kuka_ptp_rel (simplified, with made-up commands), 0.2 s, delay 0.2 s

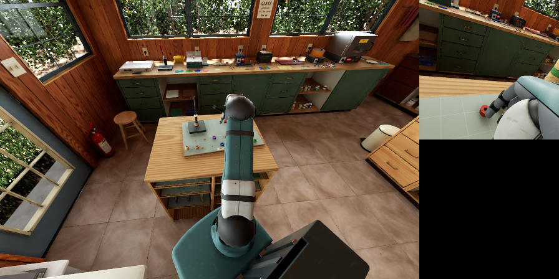R joints 38 45 82 12 33, 640 -416 94, 32 16 -93, 44 -90 -1, 27, tips 15 17 124, 15 74 126, 6 44 74. Torso joints 649. Base. Camera 7 127 723, 58 -39 -71, -56 -83 0

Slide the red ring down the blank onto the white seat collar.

PTP_REL {A1 0.54, A2 1.96, A3 -2.24, A4 0.07, A5 -0.12}
GRIP(23.9)
SET_thumb({thumb_x -0.3, thumb_y -3.1, thumb_z 1.1})
SET_index({index_x -0.3, index_y 4.9, index_z 0.5})
